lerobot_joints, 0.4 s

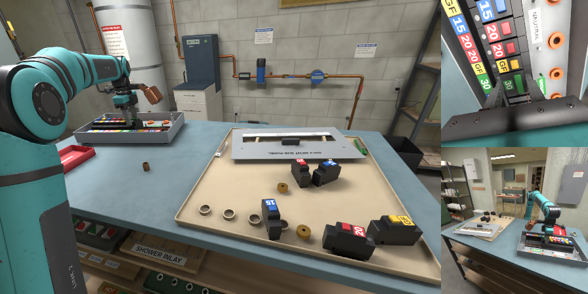R joints -48 18 77 0 84 105, 586 578 955, 0 0 -100, 84 54 0, 44. Base. Camera 191 -279 1268, 66 57 -49, 63 -78 -6
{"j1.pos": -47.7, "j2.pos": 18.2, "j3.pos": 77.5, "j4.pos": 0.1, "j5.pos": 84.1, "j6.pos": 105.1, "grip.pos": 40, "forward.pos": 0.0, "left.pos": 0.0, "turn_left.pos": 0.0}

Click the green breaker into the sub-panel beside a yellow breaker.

{"j1.pos": -47.7, "j2.pos": 17.9, "j3.pos": 77.3, "j4.pos": 0.0, "j5.pos": 84.5, "j6.pos": 105.0, "grip.pos": 49, "forward.pos": 0.0, "left.pos": 0.0, "turn_left.pos": 0.0}
